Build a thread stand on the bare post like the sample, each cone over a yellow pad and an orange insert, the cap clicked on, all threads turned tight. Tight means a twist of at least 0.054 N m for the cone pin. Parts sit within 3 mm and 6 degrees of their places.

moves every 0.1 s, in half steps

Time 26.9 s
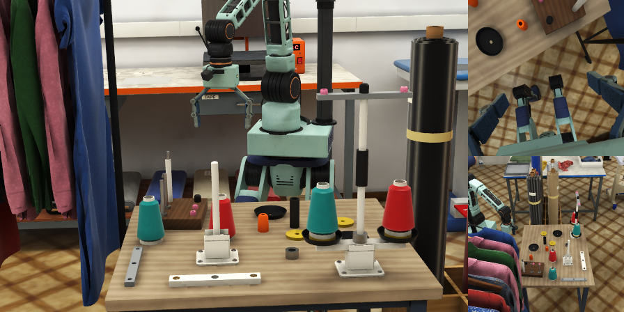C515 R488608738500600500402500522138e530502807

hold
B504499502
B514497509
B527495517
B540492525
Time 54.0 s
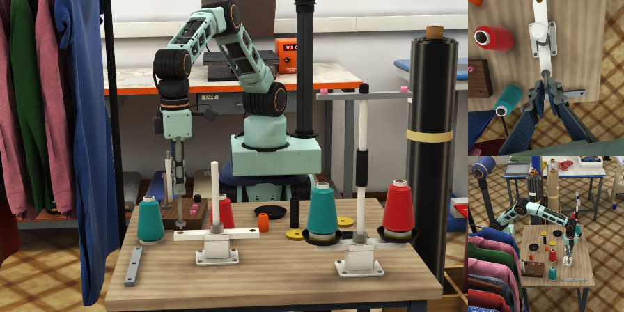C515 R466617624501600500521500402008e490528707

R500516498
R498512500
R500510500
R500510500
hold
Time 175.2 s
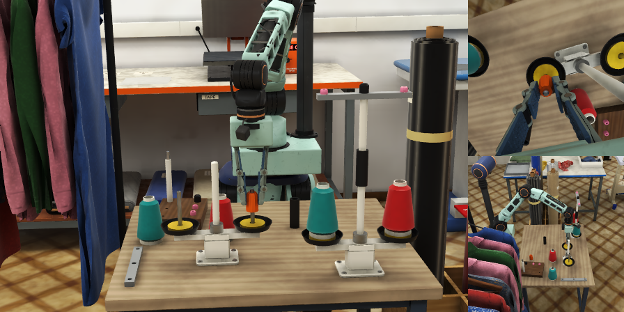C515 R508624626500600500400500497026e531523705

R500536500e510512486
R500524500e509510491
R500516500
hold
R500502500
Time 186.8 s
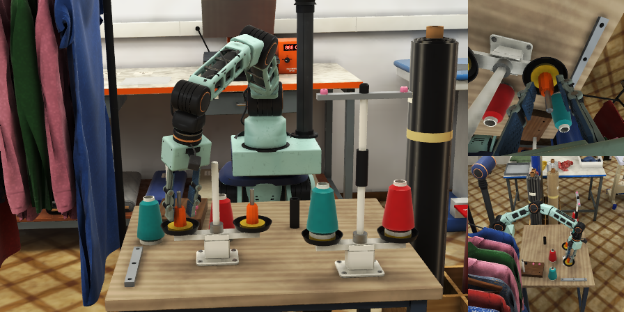C515 R467631623486597521415499447041e513544686

R500468500
R498458500
R498452500
R503436504500502498500
R510420511500504498500
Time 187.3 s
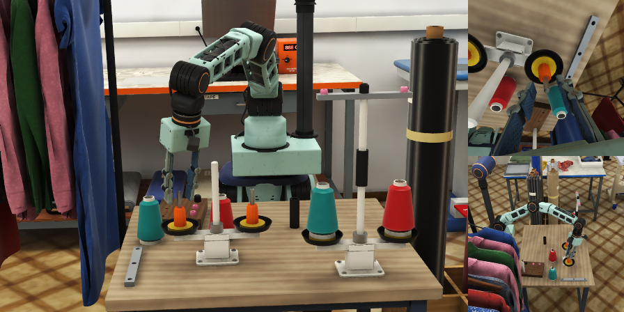C515 R467618623486597521415499448041e512541689

R520422530495512497500
R532438546491520495500
R542474559489526493500
R547510566489530493534
R546534568487532494500
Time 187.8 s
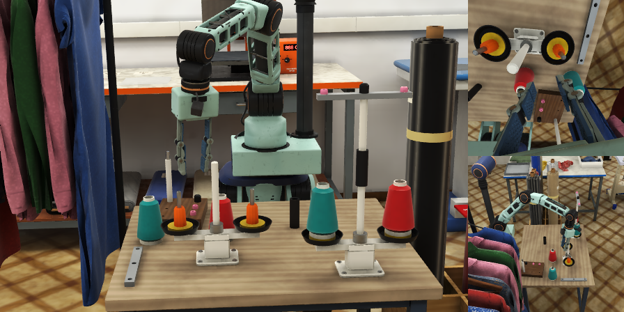C515 R475607636494599514406499465042e518523704

R548546568485532494500e532444570
R548552568487532496500
R545552565488530498500
R536546556490524497500
R528538543494518497500
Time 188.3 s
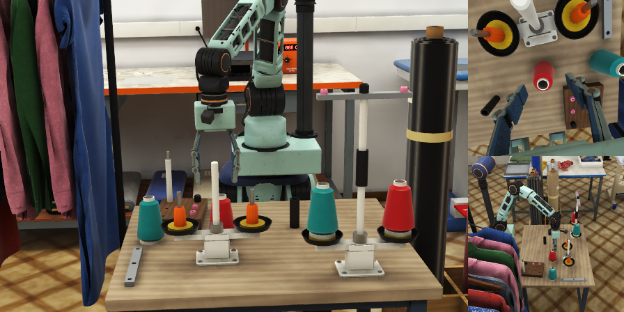C515 R487620653499600501400500492075e524511722

R515522520498510498500
hold
hold
hold
R498520500
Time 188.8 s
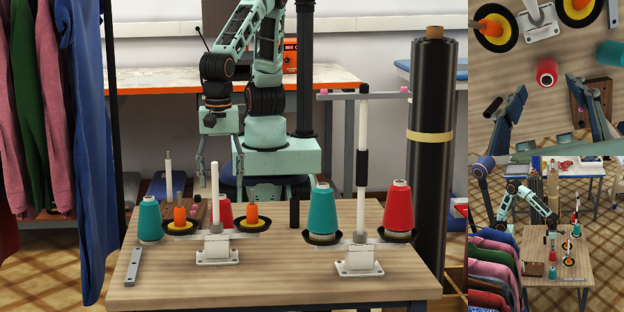C515 R489623656500600500400500497075e524510724

R498538500
R498548500
R500546500
R500542498
R500536500
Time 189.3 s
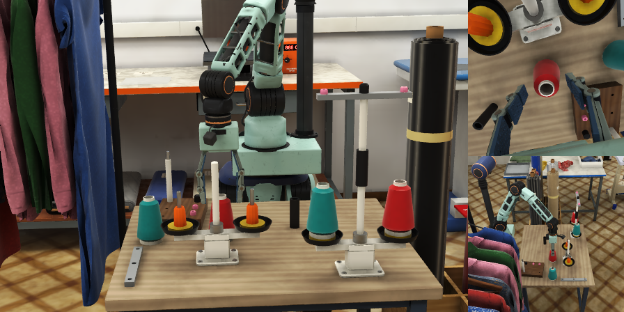C515 R489634655500600501400500497075e524513718

R500526500
R500516500
hold
hold
hold
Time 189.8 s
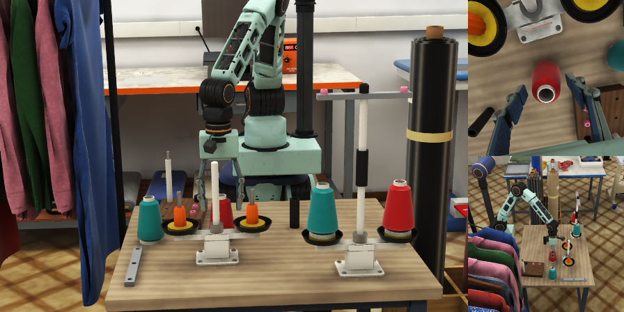C515 R489638656500600501400500497075e524514716

R500500500500500502468
hold
hold
hold
hold
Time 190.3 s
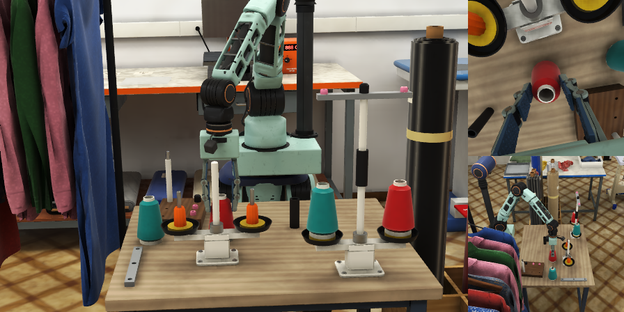C515 R489638656499600501400499497052e524514716

hold
R500496500
R500488500
R503468495
R509444489
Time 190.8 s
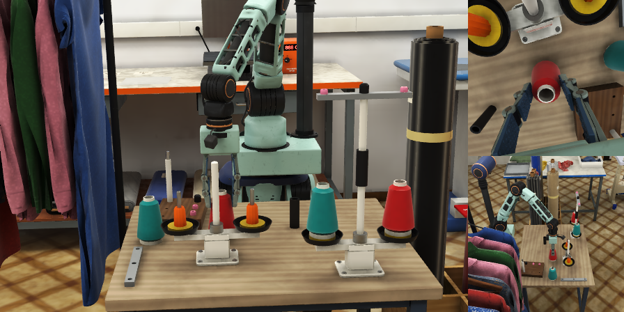C515 R489633655499600501400499497052e524513718

R512420482
R513408478
R515406476
R517406474
R518406471
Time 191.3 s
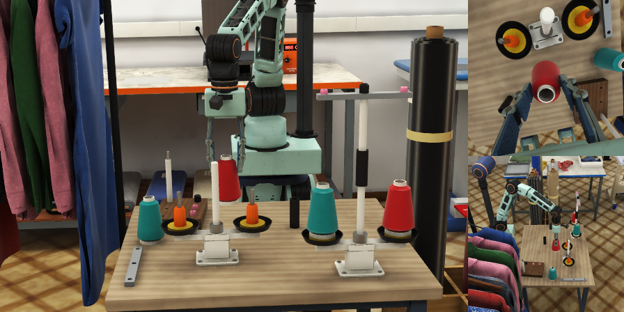C515 R493609649499600501400499497052e525509725

R520410469
R525414460
R532422451e513512476
R538438440e517522459
R545460429e517532445
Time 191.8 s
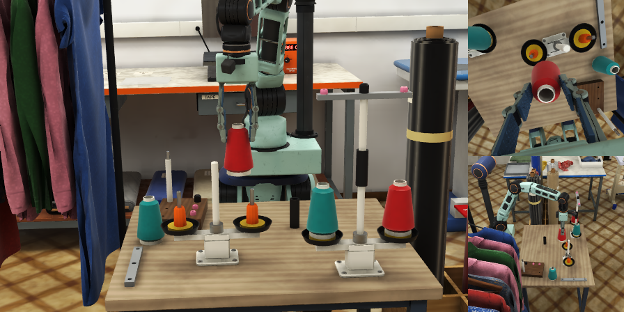C515 R502588636499600501400499497052e527512721

R541490432
R533518447
R520526469
R508514487
hold
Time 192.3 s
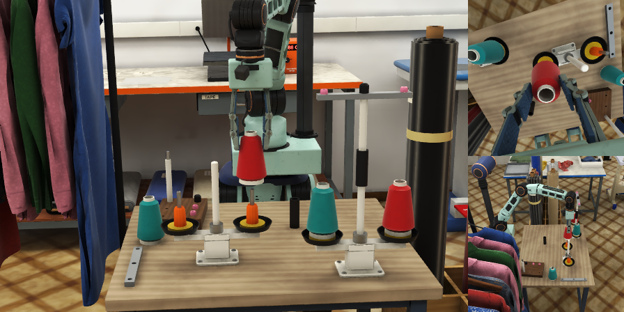C515 R508591626499600501400499497052e530518711

hold
hold
R500514500
R500526500498500498500
R502526498
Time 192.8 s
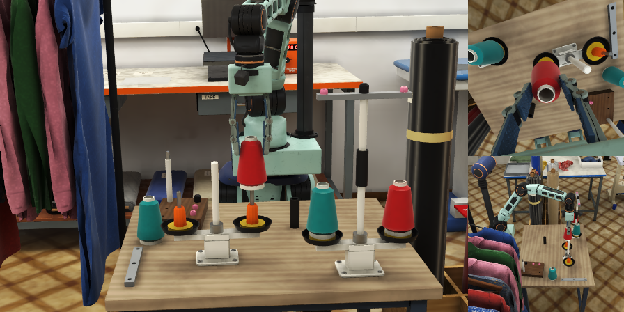C515 R508595625500600500400500497052e530518711

R500516500
R500520500
R500530500
R500542500
R500548500
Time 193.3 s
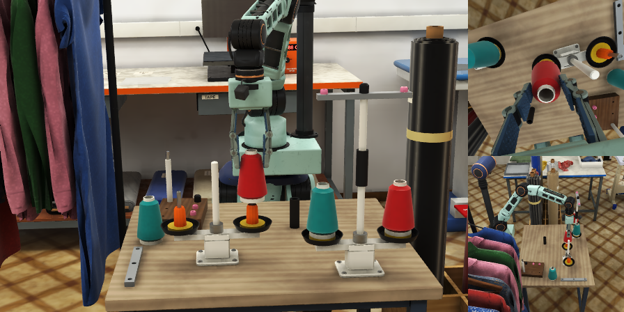C515 R508603625500600500400500497052e530519710

R500550500
R500548500
R500544500
R500534500
R500524500
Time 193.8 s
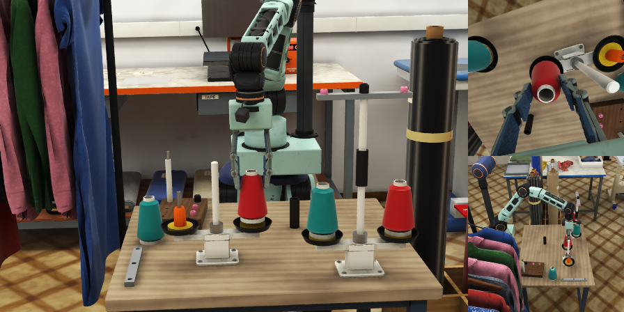C515 R508615625500600500400500497052e531521708

R500514502
R500506500
hold
hold
hold
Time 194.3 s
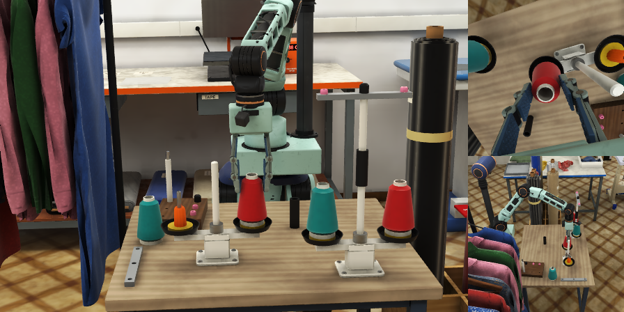C515 R508616625500600500400500497052e531521707

R500500500500500500515
hold
hold
hold
R500496500
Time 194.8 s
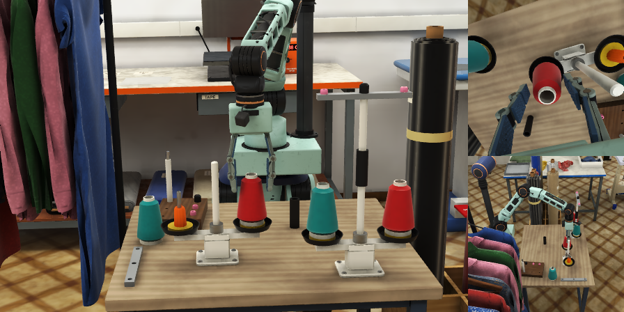C515 R508616625500600500400500497067e531521707

R500478500
R500456502
R500444502
R497444505
R481458525
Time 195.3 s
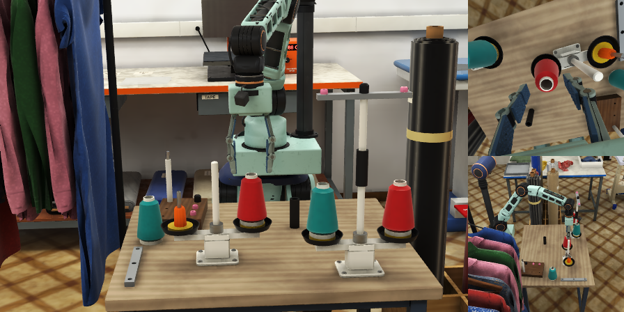C515 R508604626500600499400500497067e530519710

R464476549
R449496568e490468548
R443516572500498500508
R439526573
R431528568502500502500
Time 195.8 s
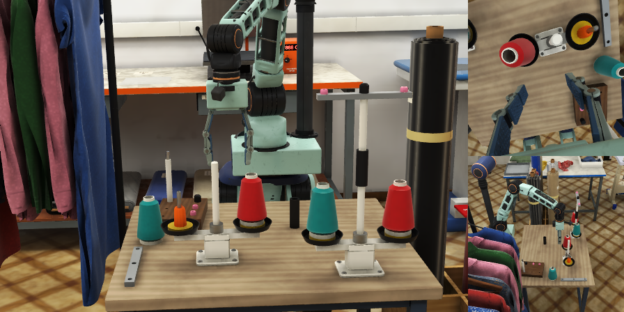C515 R493606645500600499400500496075e526511722

R423528555
R419530541
R413532530
R410532518
R406532507
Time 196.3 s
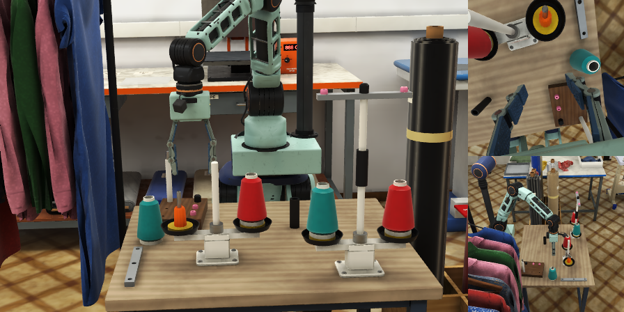C515 R472613653500600500400500496075e519511721

R403530499
R407530497
R407530501
R422526505
R443520508
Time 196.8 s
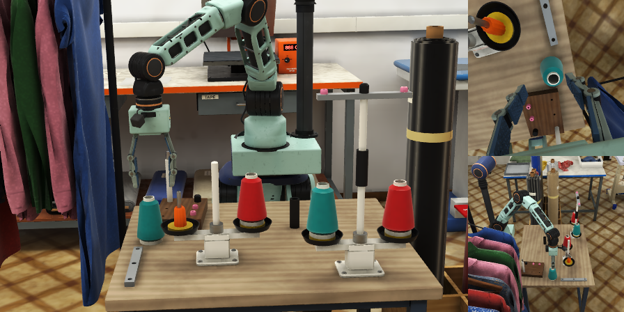C515 R446622654500600501400500496075e507519710

R471510506
hold
hold
hold
R500520498498502502500
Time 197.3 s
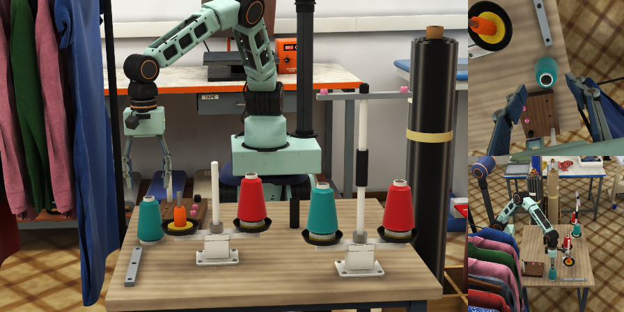C515 R444623655500600500400500496075e505520710

R500540498e504512485
R502548500
R502546500
R500542500
R500538500
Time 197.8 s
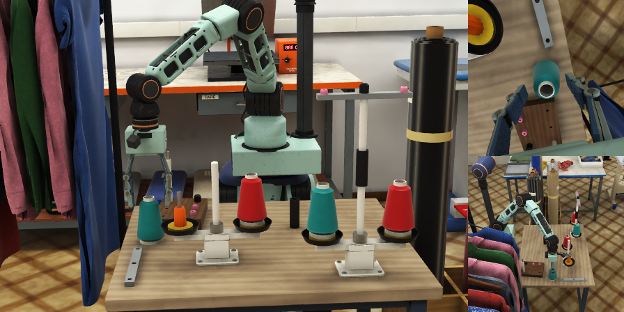C515 R444635654499600500400499497075e504524705

R500526500
R500514500
R500504500
hold
R500500500500500500469
hold
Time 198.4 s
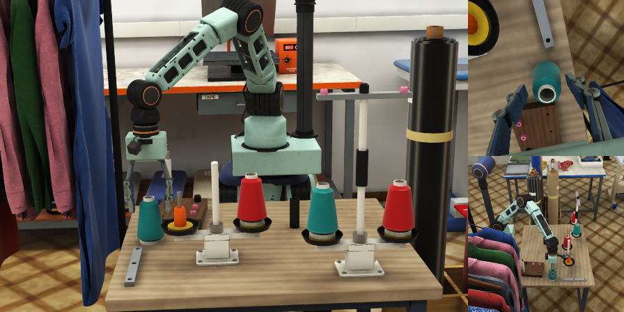C515 R444638654499600500400499497075e504525704

hold
hold
hold
hold
hold
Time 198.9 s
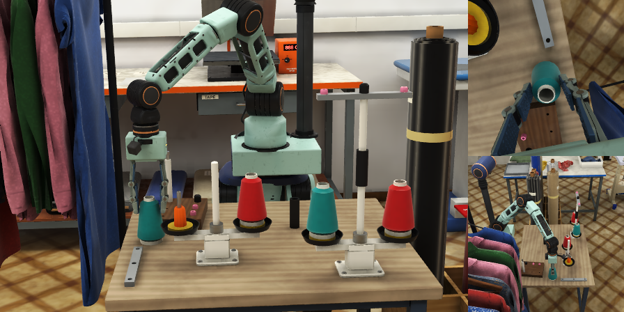C515 R444638654499600500400499497052e503525704

R500492500
R500480498
R507456489
R515432478
R523416473
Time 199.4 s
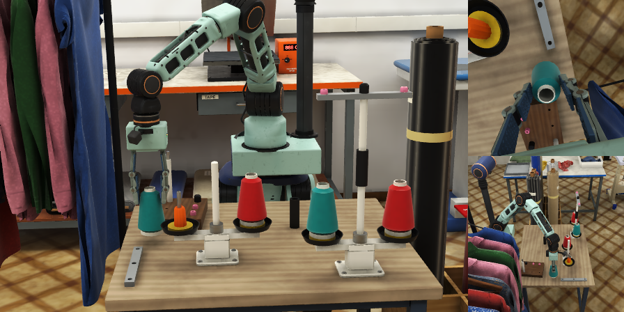C515 R445629652499600500400499497052e505523707

R524408468
R522406467
R522406467
R524406468
R526406466e512500496
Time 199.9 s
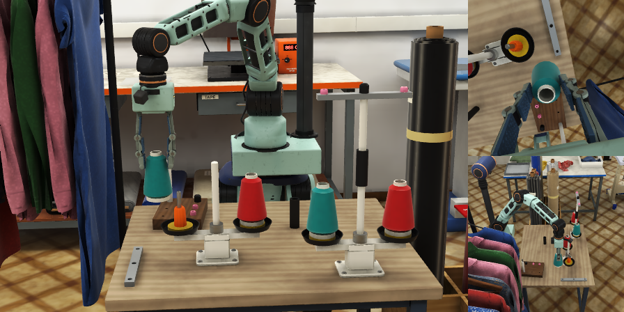C515 R452604643499600500400499497052e509519710

R529412460
R534422451
R540448440
R549474431
R542510440
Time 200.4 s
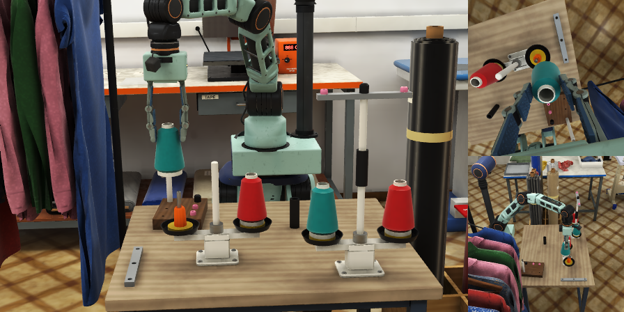C515 R462586629499600500400499497052e510525703

R529532460
R511526480
R503508495
hold
hold
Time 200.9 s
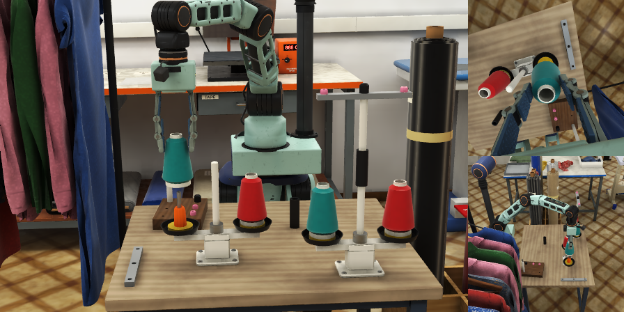C515 R466591623499600500400499497052e510528700

R500514500
R500526500
R500526498500500498500
R500518500
R500522500
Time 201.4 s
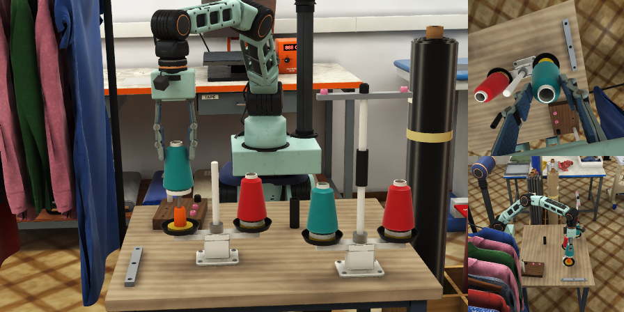C515 R466596623500600499400500497052e511528700

R500528500
R500540500
R500548502
R500550500
R500548500
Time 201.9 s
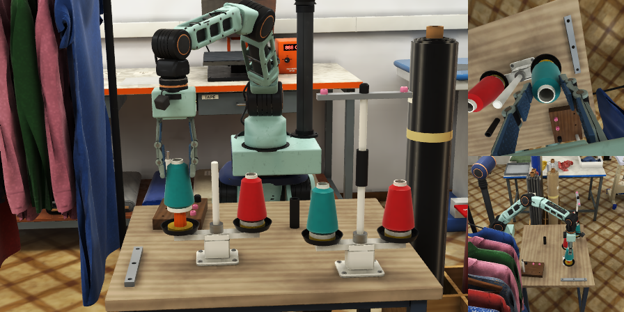C515 R466606623500600499400500497052e511529699

R500542500
R502534500
R502524500
R500516498
R500506500
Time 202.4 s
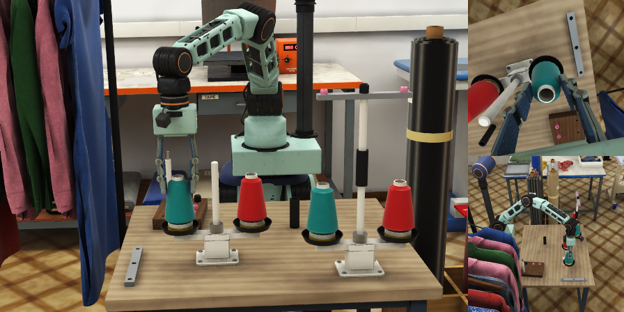C515 R466616623500600499400500497052e512530697

hold
R500500500
hold
hold
hold
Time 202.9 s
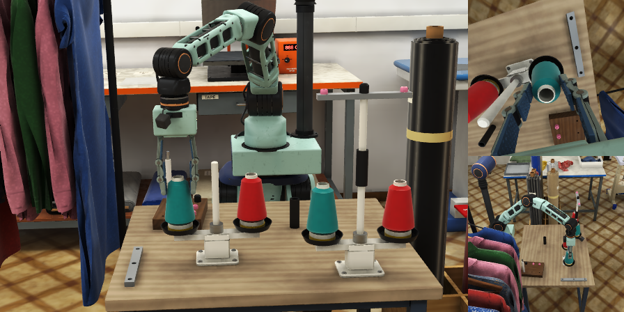C515 R466616623500600499400500497052e512530697

R500500500500500500514
hold
hold
hold
R500488500
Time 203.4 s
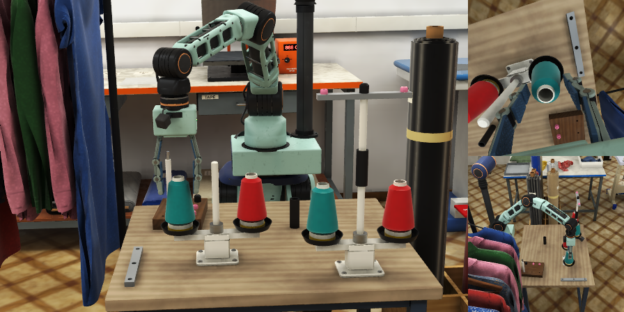C515 R466616623500600500400500497067e512530697

R500468500
R500450500e505494505
R500442502
R511450519
R527466549
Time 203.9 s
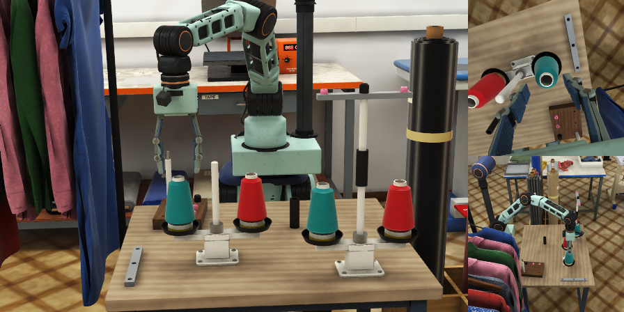C515 R467604625500600499400500497067e513527700

R540486575500500500481
R543508591
R545524593502500500500
R554532586
R565536574
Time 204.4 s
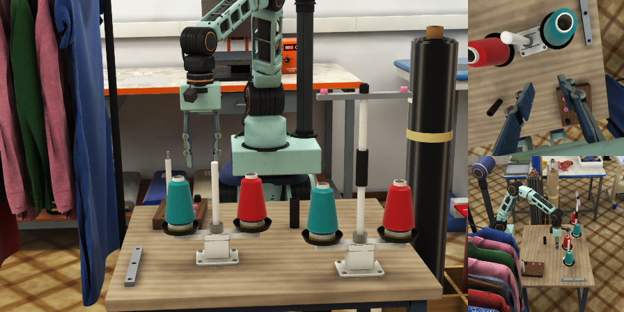C515 R480607649499600499400499497048e521511721

R575538562
R586540553
R589538542
R594538536
R593538530502500500500
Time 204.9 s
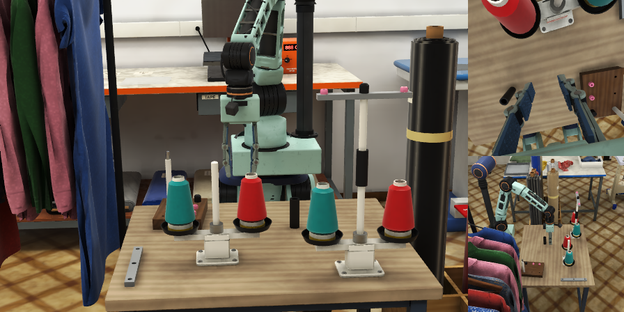C515 R504618662499600499400499497048e525505736

R595538529
R593538530
R591538532
R592540536502500498500
R582538537e523500507
